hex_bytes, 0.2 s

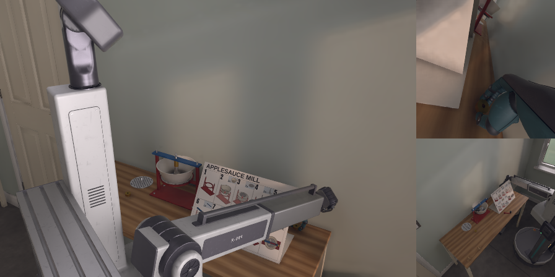R 395 978 1238, 0 100 -1, -58 0 81, 22, tips 15 28 122, 24 65 123, 6 63 122, -8 29 71, -16 30 62. Base. Camera 995, 0 41 91, 100 -1 0

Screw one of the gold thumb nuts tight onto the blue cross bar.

8037FD746800800800EC98008008008008008008008008008017F87E58018007EE800800800
